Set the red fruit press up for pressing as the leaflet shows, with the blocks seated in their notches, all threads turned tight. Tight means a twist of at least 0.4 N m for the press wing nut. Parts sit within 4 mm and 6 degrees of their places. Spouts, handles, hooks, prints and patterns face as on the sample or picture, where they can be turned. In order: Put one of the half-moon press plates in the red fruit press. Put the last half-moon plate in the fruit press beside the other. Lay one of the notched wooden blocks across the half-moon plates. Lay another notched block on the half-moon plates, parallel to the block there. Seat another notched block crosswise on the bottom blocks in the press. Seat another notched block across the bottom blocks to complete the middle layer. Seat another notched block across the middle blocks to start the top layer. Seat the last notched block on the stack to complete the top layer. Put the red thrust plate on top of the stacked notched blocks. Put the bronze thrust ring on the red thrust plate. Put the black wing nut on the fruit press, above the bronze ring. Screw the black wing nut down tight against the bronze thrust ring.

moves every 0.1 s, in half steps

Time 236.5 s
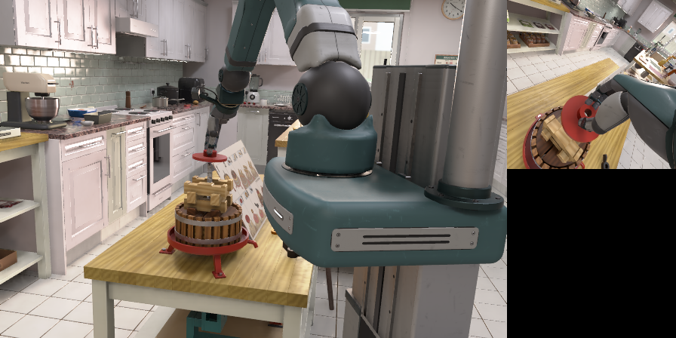C512 R473557560480598498490500599028t515524624i522567625m504568626e512445473

hold
R501496498
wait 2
Rt503525492i499483494m501490496
R501502498499498497500
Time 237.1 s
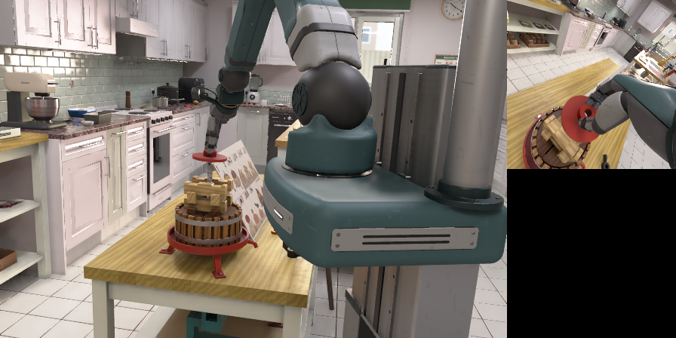C512 R473556560480598498490500599028t515524624i521567625m504568626e512445473

R501506498498494495500
R499508497498494495500t503526491m501490496
R499508497499496497500t503528491i499482494m501489496
R501506498
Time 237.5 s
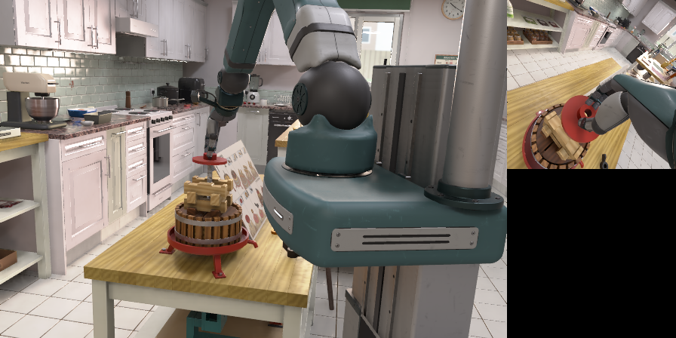C512 R473559559483599496486501599028t515524624i521567625m504568625e512446474

R500506500501498498500
R500508500
R500508500500500500500
R501508498t502527491i499483494m501490496
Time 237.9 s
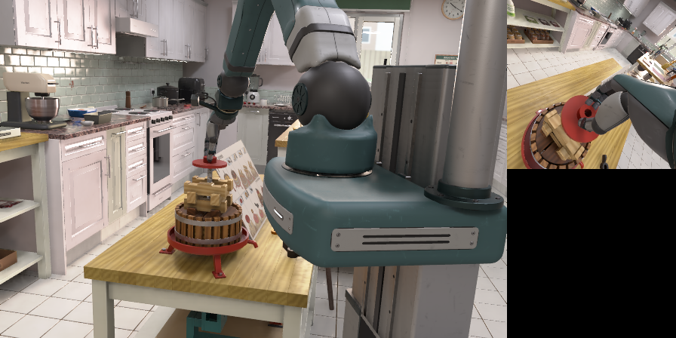C512 R473561559484599496485501599028t515524624i521566625m504568625e511447475

R501508498
R500508500t502526492i499484495
R500508500
R502506501
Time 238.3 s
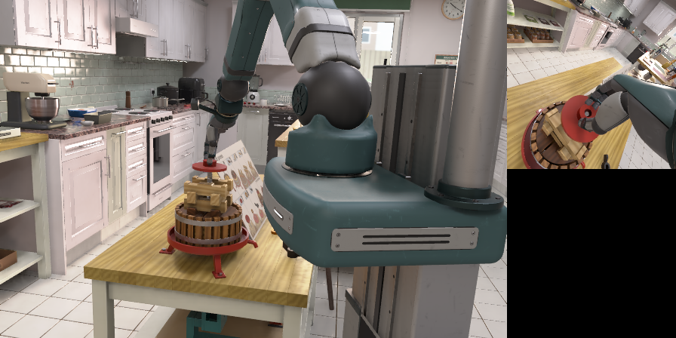C512 R473563559484599496485501599028t515524624i522566625m504568625e511448476

R503508499
R501508498
R501508498
R500508500
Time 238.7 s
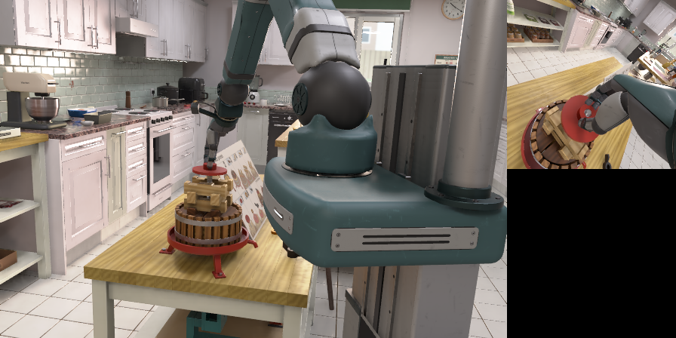C512 R473566559484599496485501599028t515524624i522566625m504568625e510449477

R500508500
R500506500t503525492
R500506500
R501508498
